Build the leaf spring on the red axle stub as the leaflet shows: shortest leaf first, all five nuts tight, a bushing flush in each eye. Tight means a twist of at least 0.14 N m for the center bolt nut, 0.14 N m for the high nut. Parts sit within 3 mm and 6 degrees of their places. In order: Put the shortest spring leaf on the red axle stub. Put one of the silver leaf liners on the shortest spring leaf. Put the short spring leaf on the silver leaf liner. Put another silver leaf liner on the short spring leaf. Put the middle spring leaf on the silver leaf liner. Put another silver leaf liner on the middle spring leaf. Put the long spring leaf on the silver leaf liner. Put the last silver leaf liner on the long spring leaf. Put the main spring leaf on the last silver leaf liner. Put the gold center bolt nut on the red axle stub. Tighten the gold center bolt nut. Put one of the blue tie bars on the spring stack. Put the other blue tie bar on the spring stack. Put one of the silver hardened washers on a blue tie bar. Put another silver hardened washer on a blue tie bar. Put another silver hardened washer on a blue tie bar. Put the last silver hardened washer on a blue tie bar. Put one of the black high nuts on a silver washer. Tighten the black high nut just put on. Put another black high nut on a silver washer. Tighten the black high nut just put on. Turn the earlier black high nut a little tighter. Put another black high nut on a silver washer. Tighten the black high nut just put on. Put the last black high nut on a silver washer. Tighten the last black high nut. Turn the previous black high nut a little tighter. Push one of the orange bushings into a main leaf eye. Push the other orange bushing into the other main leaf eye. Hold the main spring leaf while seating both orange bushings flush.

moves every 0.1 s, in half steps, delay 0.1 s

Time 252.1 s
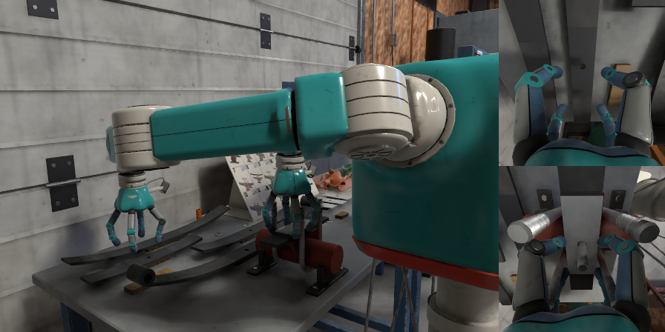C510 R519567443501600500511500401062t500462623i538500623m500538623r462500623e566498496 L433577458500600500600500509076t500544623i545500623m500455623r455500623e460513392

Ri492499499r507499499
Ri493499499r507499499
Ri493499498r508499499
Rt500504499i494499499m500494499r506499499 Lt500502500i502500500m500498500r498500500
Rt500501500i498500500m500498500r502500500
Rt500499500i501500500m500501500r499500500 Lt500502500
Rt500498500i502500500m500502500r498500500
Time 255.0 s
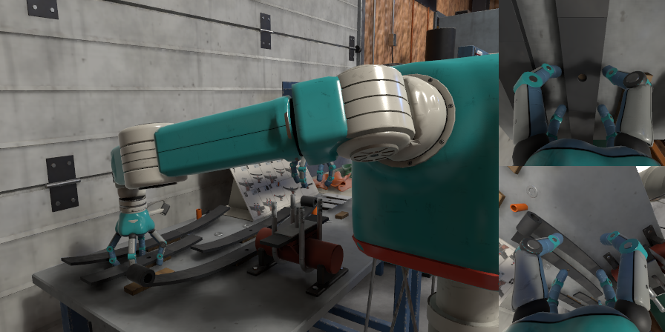C510 R541555502501600500439500421073t500456623i543500623m500543623r457500623e605490533 L432591457500600500600500509080t500547623i546500623m500454623r453500623e462520393

R524534612501536498500
R524534612501536498500
R523534611502538501500
R523534611502536501500
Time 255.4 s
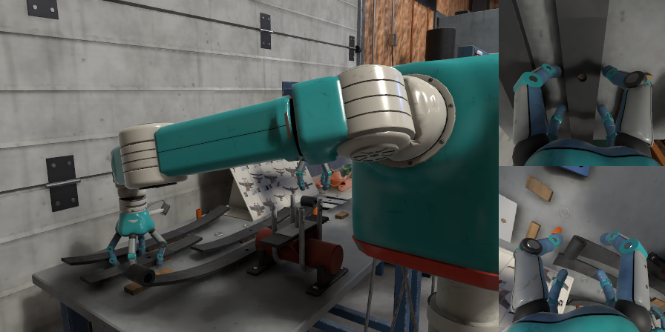C510 R546563528501600500419501441073t500456623i543500623m500543623r457500623e616495537 L432591457500600500600500509080t500547623i546500623m500454623r453500623e462520393

R524534612502536501500
R524534612502536501500
R524534609500536500500
R520530594500532500500
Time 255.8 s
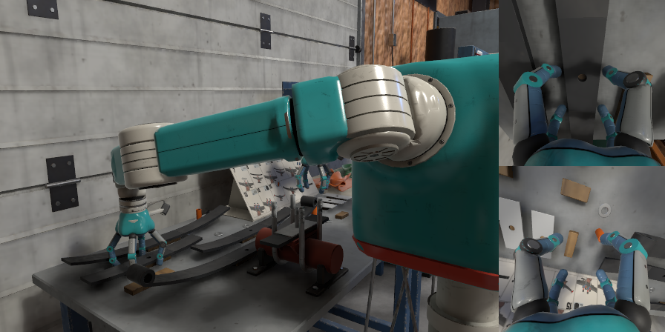C510 R550572553500600500406500466073t500456623i543500623m500543623r457500623e620501539 L432591457500600500600500509080t500547623i546500623m500454623r453500623e462520393

R516522576503526500500
R512512551503516500500
R510508530502510501500
R505502514
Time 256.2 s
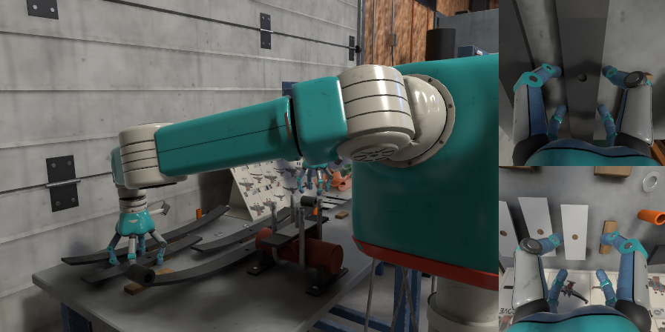C510 R554577571500600500401500485073t500456623i543500623m500543623r457500623e616507538 L432591457500600500600500509080t500547623i546500623m500454623r453500623e462520393

hold
hold
hold
hold
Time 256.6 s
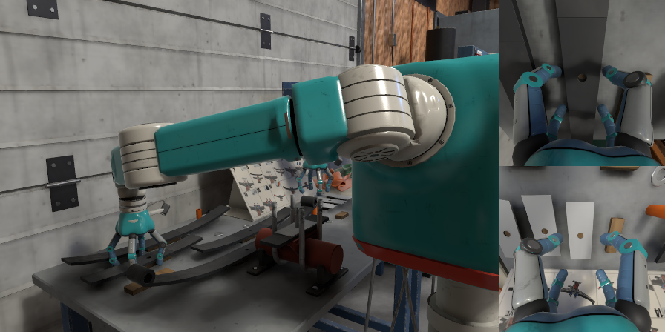C510 R554578572500600500401500487073t500456623i543500623m500543623r457500623e616507538 L432591457500600500600500509080t500547623i546500623m500454623r453500623e462520393

L501502498
L501506498
L501508498
L501508498
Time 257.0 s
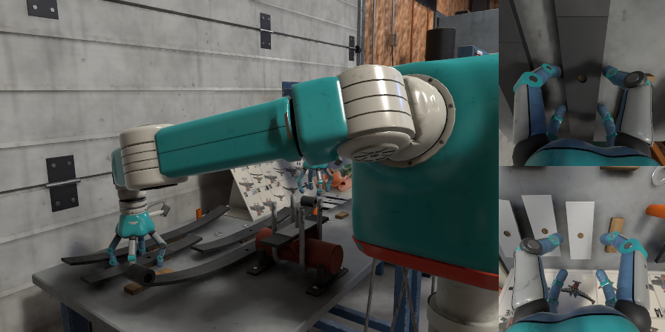C510 R554578572500600500401500487073t500456623i543500623m500543623r457500623e616507538 L432592457500600500600500509080t500547623i546500623m500454623r453500623e462520394

L501496498
Lm500500501
hold
hold
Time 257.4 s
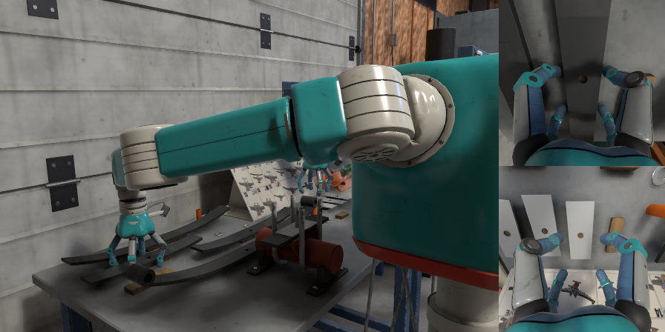C510 R554578573500600500401500487073t500456623i543500623m500543623r457500623e616507538 L432592457500600500600500509080t500547623i546500623m500453623r453500623e462520394

hold
hold
L501490498
L501484498
L500484500
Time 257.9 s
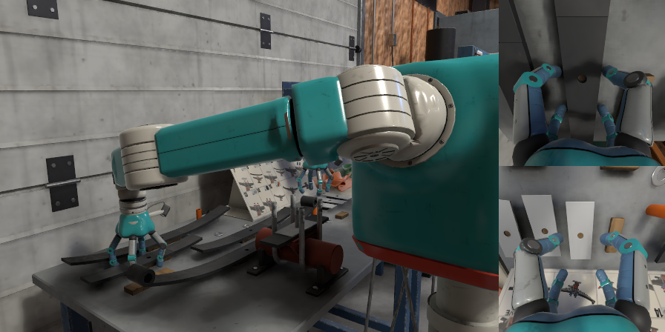C510 R554578572500600500401500487073t500456623i543500623m500543623r457500623e616507538 L432591457500600500600500509080t500547623i546500623m500453623r453500623e462520393

hold
hold
hold
hold
Lt500496500i496500500m500504500r505500500
